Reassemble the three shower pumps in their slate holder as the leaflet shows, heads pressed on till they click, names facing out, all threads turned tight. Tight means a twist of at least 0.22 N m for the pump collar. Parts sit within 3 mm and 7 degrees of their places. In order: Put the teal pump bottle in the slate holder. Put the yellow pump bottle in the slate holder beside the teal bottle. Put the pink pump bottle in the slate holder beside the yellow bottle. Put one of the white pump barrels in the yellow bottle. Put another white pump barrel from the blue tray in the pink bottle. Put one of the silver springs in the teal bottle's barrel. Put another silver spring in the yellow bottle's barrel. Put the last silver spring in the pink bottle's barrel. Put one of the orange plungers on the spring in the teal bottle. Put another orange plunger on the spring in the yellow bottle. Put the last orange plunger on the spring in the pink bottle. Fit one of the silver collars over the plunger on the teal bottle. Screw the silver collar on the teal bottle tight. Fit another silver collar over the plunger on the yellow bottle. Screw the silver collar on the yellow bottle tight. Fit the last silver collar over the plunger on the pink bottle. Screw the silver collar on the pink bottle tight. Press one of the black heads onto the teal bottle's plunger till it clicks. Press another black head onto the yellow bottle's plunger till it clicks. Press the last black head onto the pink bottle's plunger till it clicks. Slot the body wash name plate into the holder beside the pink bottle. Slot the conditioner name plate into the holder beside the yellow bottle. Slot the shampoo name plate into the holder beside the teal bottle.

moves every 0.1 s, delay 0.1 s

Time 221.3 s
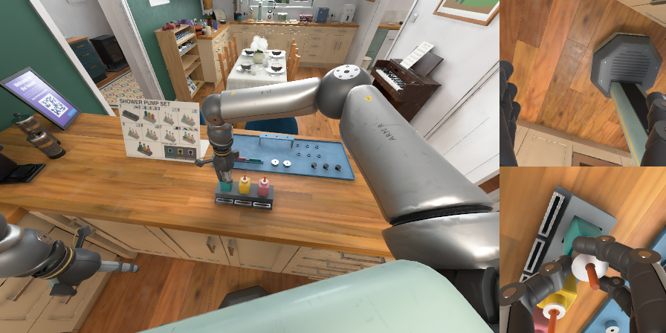C548 R473633359497600506459493591028t500483643i523500639m500529648r477514644e543539337 L395639273500600499598501522126t500576645i523426647m500426647r477426647e352550220

Rt500524489i500514506m500465486r500487494
hold
Rt500519492i500511506m500474492r500489496
Rt500508497i500504502m500488497r500496498
Rt500499500i500501500m500500501r500501500
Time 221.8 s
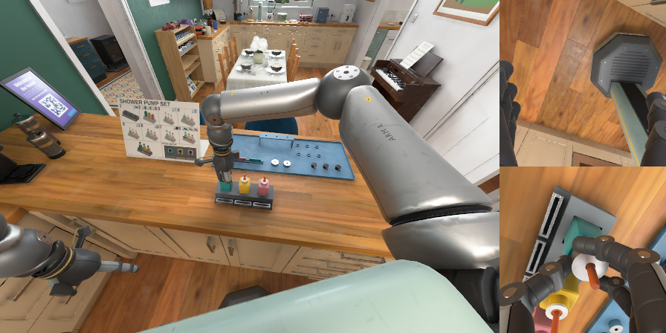C548 R473633359497600506461493592029t500483643i523500640m500529648r477514645e543539337 L395639273500600499598501522126t500576645i523426647m500426647r477426647e352550220

Rm500501500
Ri500502501
R501499499t500499500i500503501m500500499r500501500
Rt500498500i500505502m500502500r500502500
Rt500493500i500515504m500505499r500509500
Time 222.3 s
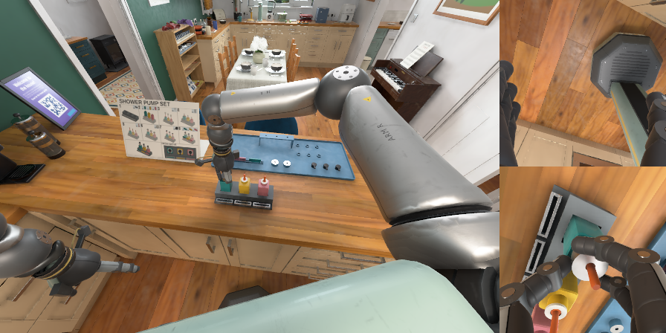C548 R473633359497600506462493592033t500481644i523499639m500531648r477516645e543540337 L395639273500600499598501522126t500576645i523426647m500426647r477426647e352551220

Rt500488501i500528507m500507499r500515501
Rt500488501i500530507r500518501
Ri500523504m500502499r500510501
Ri500510501m500499499r500503500
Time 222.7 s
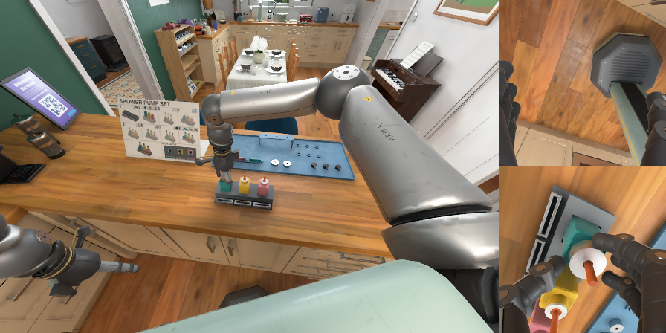C548 R473633359497600506462493592048t500471644i523523645m500537647r477529646e543539337 L395639273500600499598501522126t500576645i523426647m500426647r477426647e352551220

Ri500502500m500497499r500499500
Rm500497500
Rm500497500
Rm500497500
hold
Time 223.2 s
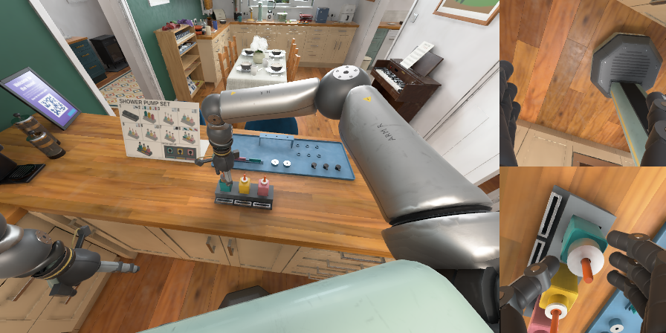C548 R473633359497600506462493592049t500467645i523532646m500533647r477532646e543539337 L395639273500600499598501522126t500576645i523426647m500426647r477426647e352551220

hold
R502494499m500499500
R502488499
R501476499e496477495
R502467499500499500500e498468493
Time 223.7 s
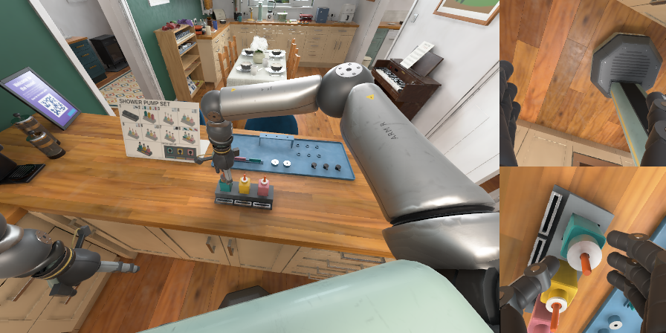C548 R473628359497600506462493592048t500467645i523532646m500532646r477532646e543535336 L395639273500600499598501522126t500576645i523426647m500426647r477426647e352551219

R510464504501491500500
R521471510500482500500
R533490517500469500500
R542509524500459500500
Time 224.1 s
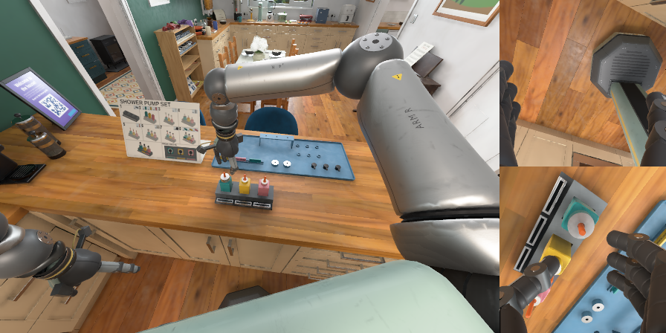C548 R478617362496600506445492583048t500467645i523532646m500532646r477532646e548527335 L395640273500600499598500522126t500576645i523426647m500426647r477426647e352551220

R545520526500455500500
R545521526501454500500
R545521525501453500500
R545522524501453500500
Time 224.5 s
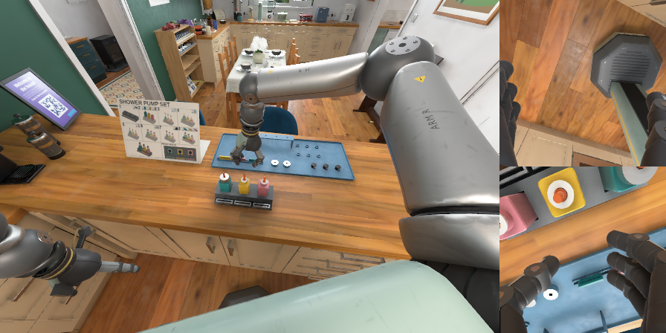C548 R497626373493600502405493531048t500467645i523532646m500532646r477532646e560528334 L395640273500600499598501522126t500576645i523426647m500426647r477426647e351551219

R546522525501453500500e508504500
R547523526501452500500e502502500
R547522526501452500500
R545521526501453500500
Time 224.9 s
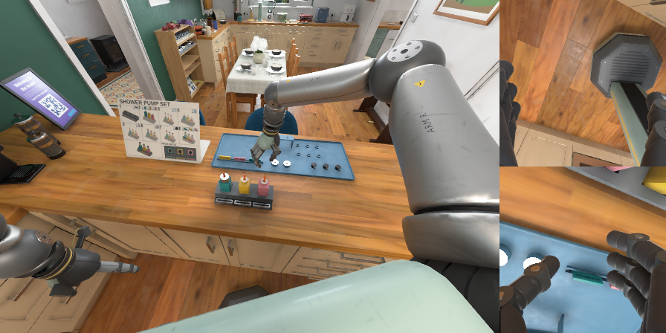C548 R516636384493600497408492462048t500467645i523532646m500532646r477532646e565529334 L395640273500600499598501522126t500576645i523426647m500426647r477426647e351551219

R544521525501454500500e495520506
R544521524501455500500e497529507
R541520522501459500500e494534507
R535517519501463500500e492530506
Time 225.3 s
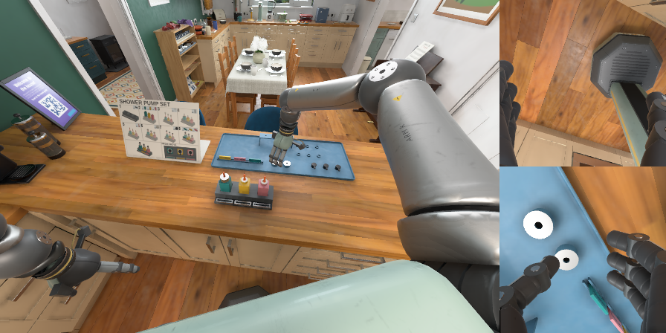C548 R535645396496600493452492413048t500467645i523532646m500532646r477532646e564536336 L395640273500600499598501522126t500576645i523426647m500426647r477426647e351551219

R526513513501472500500e490525503
R518508508501482499500e491517502
R510504503501490499500e493513500
Re496506501
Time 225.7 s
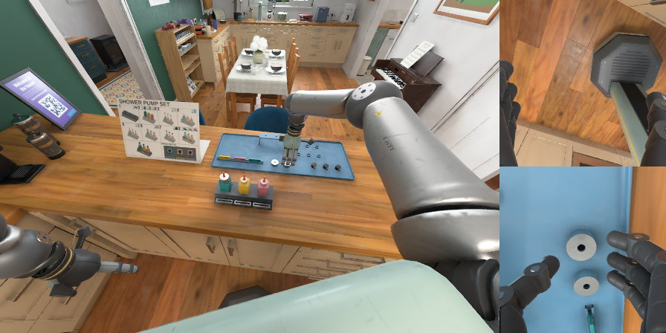C548 R545650401499600492486492401048t500467645i523532646m500532646r477532646e562546338 L395639273499600499598501522126t500576645i523426647m500426647r477426647e351551219

hold
hold
R501500499
hold
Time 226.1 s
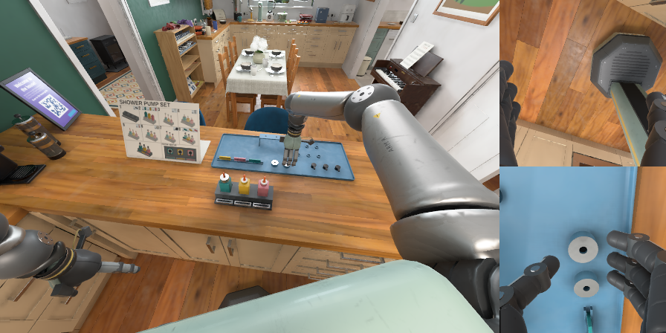C548 R545651401500600492488492401048t500467645i523532646m500532646r477532646e562548338 L395640273500600499598501522126t500576645i523426647m500426647r477426647e351551219

R501500499
R500504498
R500509498500500501500
R501514499e495518502
R501516499t500502500i500498500m500498500r500499500e493522501
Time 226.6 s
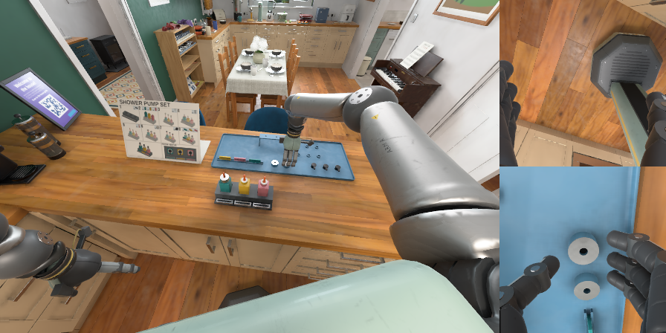C548 R545653401499600492488492401048t500467645i523532646m500532646r477532646e562550338 L395640273500600499598501522126t500576645i523426647m500426647r477426647e351551219

R501514498t500505500i500495500m500495500r500495500e494519500
R501509498t500508500i500491500m500491500r500492500
R501505498t500511500i500489500m500489500r500489500
Rt500501500i500499500m500499500r500500501
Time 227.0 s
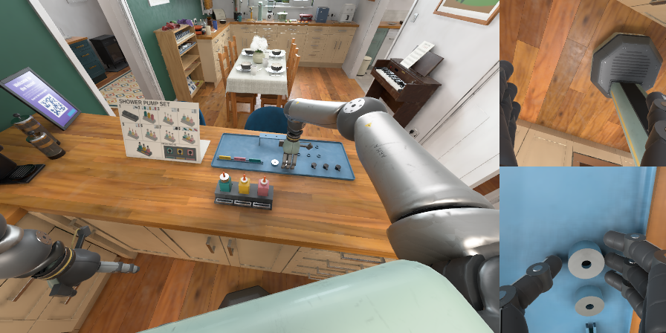C548 R545658402499600492488492401039t500471645i523527646m500528647r477528646e561555338 L395639273500600499598501522126t500576645i523426647m500426647r477426647e351551219

Rt500505499i500499500m500499500r500499500
Rt500510497i500498499m500495498r500498499
Rt500514496i500494498m500492498r500493498
hold
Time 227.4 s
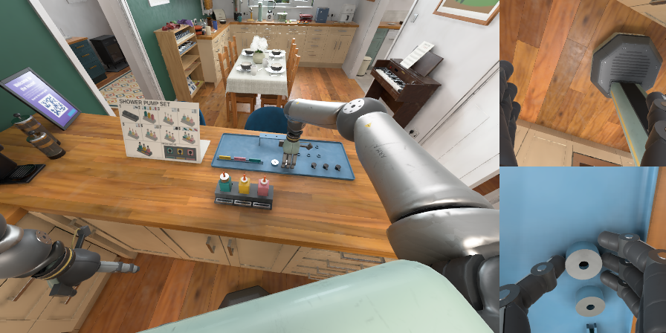C548 R545658402499600493488493401033t500475644i523523646m500526647r477524646e561556338 L395639273500600499598501522126t500576645i523426647m500426647r477426647e351551219

Rt500512497i500495499m500488497r500495499
Ri500496500m500486497
R501499498i500497500m500485497r500497500
R501494498t500511497i500497500
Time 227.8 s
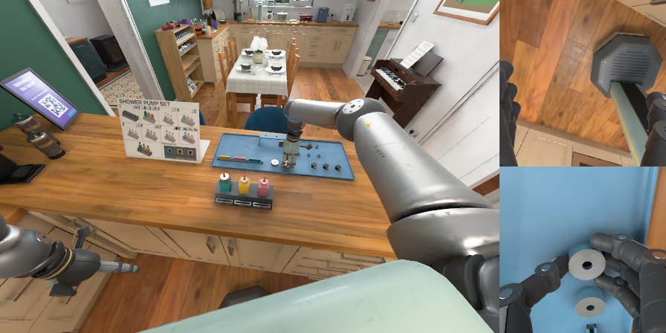C548 R545658402499600493488492401031t500479644i523516645m500527647r477518645e561556338 L395639273500600499598501522126t500576645i523426647m500426647r477426647e351551219

R500487497500499500500m500484496r500498500e500496500
R495479492500492500500t500512496i500497499m500482495e505489500
R489474487500482500500
R483474480500468500500e510477499
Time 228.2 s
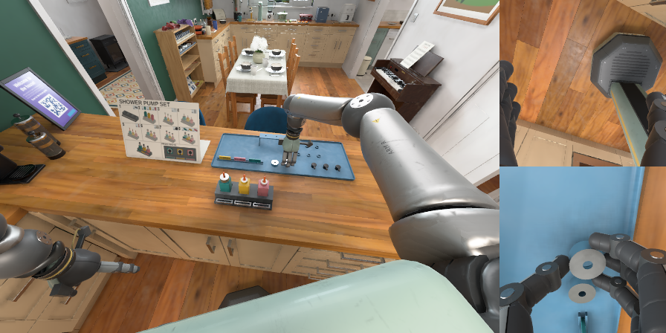C548 R543652400500600492497492400030t500479644i523515645m500528647r477516645e563553338 L395640273500600499598501522126t500576645i523426647m500426647r477426647e351551219

R477475475500457500500e508476497
R474476472500452500500
R473477471500451500500
R472477471500451500500
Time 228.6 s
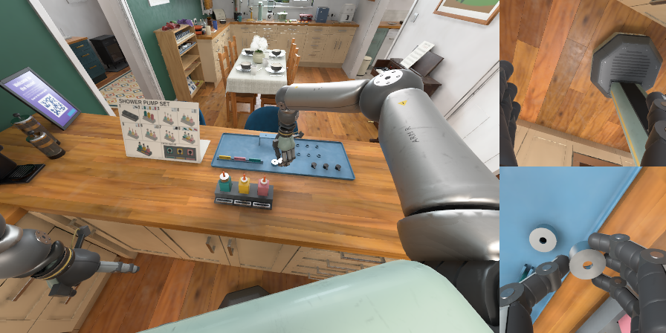C548 R533641389504600494557492418030t500479644i523514645m500528647r477516645e567541336 L395639273500600499598501522126t500576645i523426647m500426647r477426647e351551219

R473477471500451500500e498479496
R473476471500451500500e497481496
R473476470500450500500e494478495
R473477470500450500500e491474493
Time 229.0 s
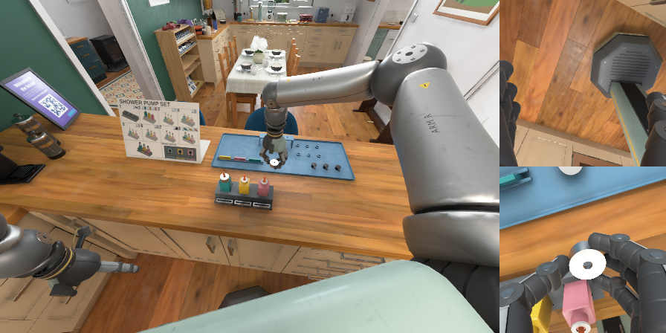C548 R521632377508600499597492478030t500479644i523514645m500528647r477516645e567531334 L395640273500600499598501522126t500576645i523426647m500426647r477426647e351551219

R473477471500451501500
R473477471500451501500
R473477471500451500500i500499500m500481495r500499500
R474478471500451500500
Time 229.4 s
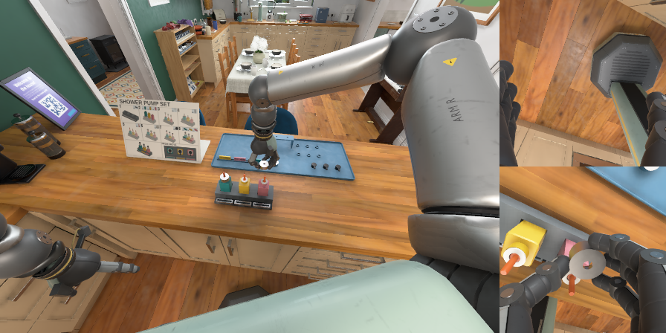C548 R509622365506600504586492550030t500479644i523514645m500528647r477516645e564519331 L395640273500600499598501522126t500576645i523426647m500426647r477426647e351551219

R477482474500454500500
R482491479499464500500
R487501484499476500500
R493508492500488501500
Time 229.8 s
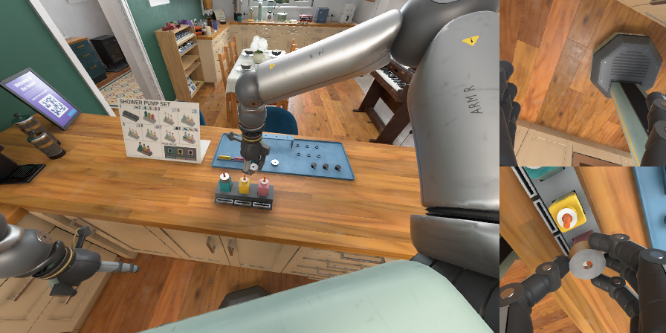C548 R499617356504600507542492590030t500479644i523514645m500527647r477515645e560511328 L395640273500600499598501522126t500576645i523426647m500426647r477426647e352551220

R499511497500496501500
R502507499
hold
hold
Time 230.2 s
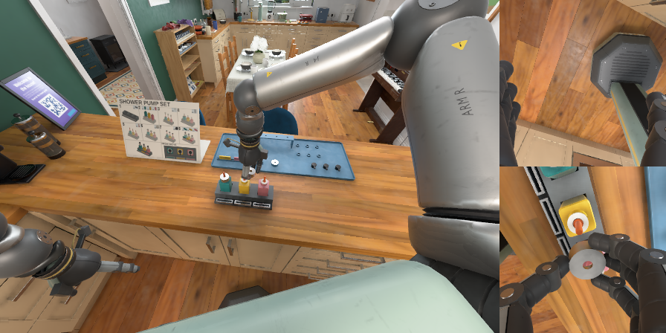C548 R498620354503600507536493593030t500479644i523514645m500527647r477515645e558513328 L395640273500600499598501522126t500576645i523426647m500426647r477426647e351551220

R501499498
hold
R500500500
R495501501501500499500
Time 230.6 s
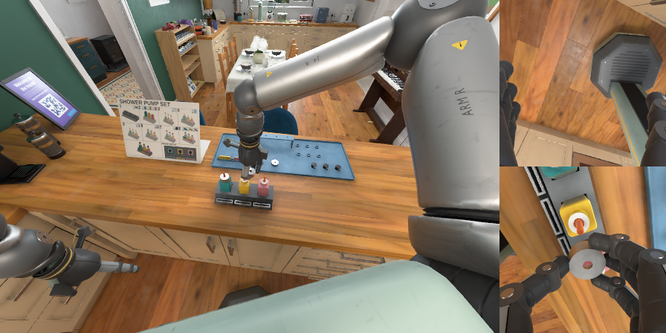C548 R498620354503600507536493593030t500479644i523514645m500527647r477515645e559513328 L395640273500600499598501522126t500576645i523426647m500426647r477426647e352551220

R489502501502500498500e480499500
R487505501502500498500
R488508501502500498500
R494510500
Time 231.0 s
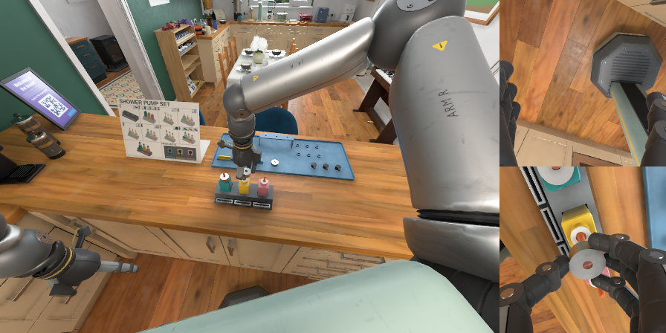C548 R493622355505599509536490593030t500479644i523514645m500527647r477515645e552513329 L395639273500600499598501522126t500576645i523426647m500426647r477426647e352551220

R500511499
R503509499
R502506499
R501503499
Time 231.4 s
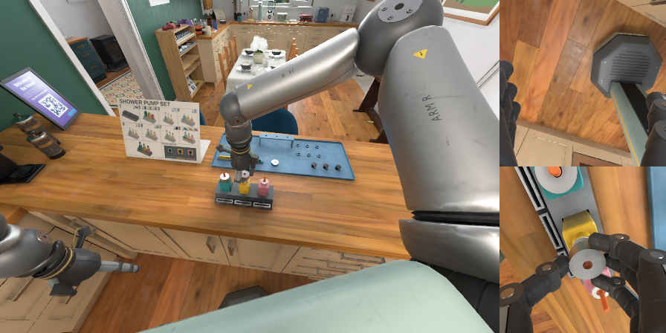C548 R492626355506599510535489593030t500479644i523514645m500527647r477515645e549515330 L395639273500600499598501522126t500576645i523426647m500426647r477426647e352550220

Rt500511497m500480494
hold
hold
R502505499
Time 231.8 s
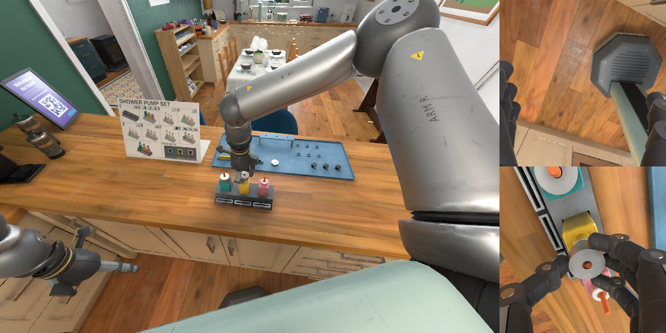C548 R492627355506599510535489593030t500479645i523514645m500527647r477515645e549516330 L395639273500600499598501522126t500576645i523426647m500426647r477426647e352551220

R502510499
R501511499
R501510499500502501500
R500506499500514501500
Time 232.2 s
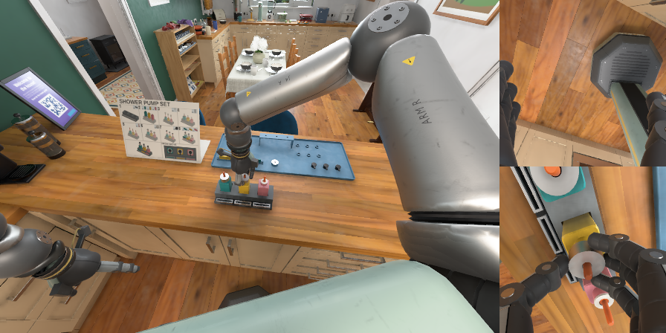C548 R492631355506599510536489593030t500479645i523514645m500527647r477515645e548518331 L395639273500600499598501522126t500576645i523426647m500426647r477426647e352551220

R500503499500528500500
R500501500500541500500
R501501501499550500500
R501501501499555500500
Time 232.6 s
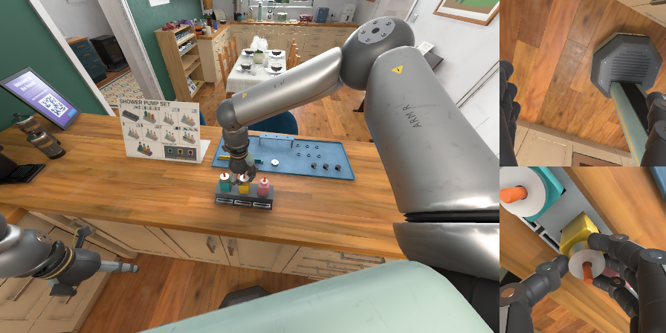C548 R491632356509599507574489567030t500479645i523514645m500527647r477515645e547522333 L395639273500600499598501522126t500576645i523426647m500426647r477426647e352551220

R501501501499556500500
R502501502499556500500e498515505
R502501502499555500500
R503501501500556500500e502509503
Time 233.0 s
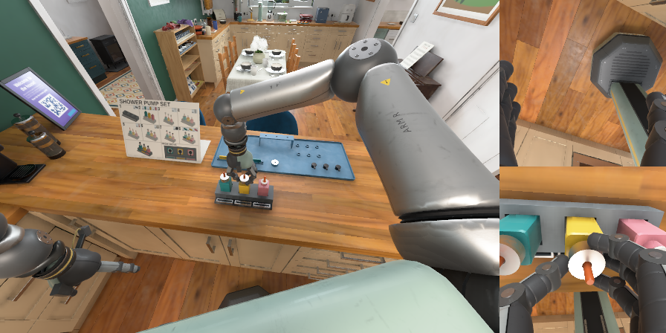C548 R491632356510599497599490492030t500479645i523514645m500527647r477515645e547529335 L395640273500600499598501522126t500576645i523426647m500426647r477426647e352551220

R503501501499556500500
R504501501499556500500e508510503
R505501501499556500500e510504501
R504500500499556500500i500501500
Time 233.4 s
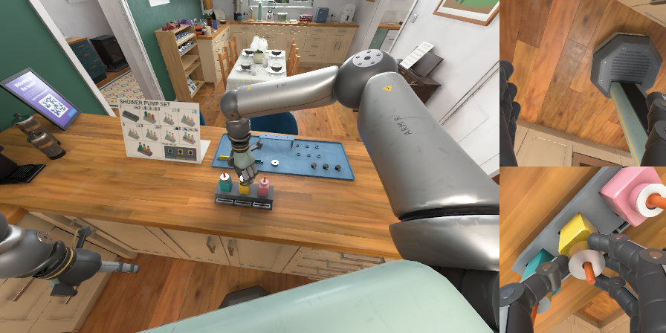C548 R491633357505599491561490421030t500479645i523514645m500527647r477515645e550533336 L395640273500600499598501522126t500576645i523426647m500426647r477426647e352551220

R504500499499556500500
R505500499499555500500e518512502
R505500498499555500500e516505500
R504500497499556500500e517506500
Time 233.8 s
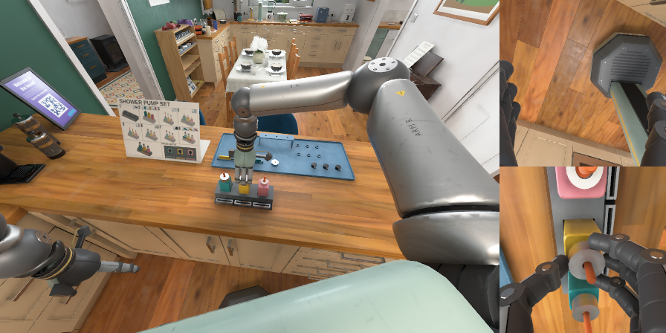C548 R492632357495599491473490404030t500479645i523515645m500527647r477515645e560536336 L395639273500600499598501522126t500576645i523426647m500426647r477426647e351551219

R503500497499555500500e517513501
R503500498499555501500
R503500497499555501500e514508499
R503500496499555501500e508499498
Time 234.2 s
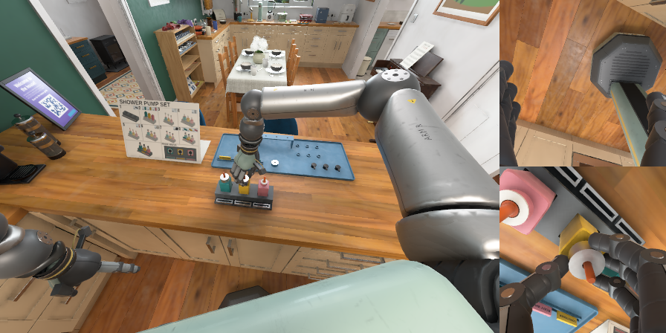C548 R492633357490599496417490445030t500479645i523515645m500527647r477515645e566541337 L395640273500600499598501522126t500576645i523426647m500426647r477426647e351551219

R502500496499555500500e505500499
R501500496499556500500e500505501
R501500497499556501500e496497500
R500500497499555501500e492493500
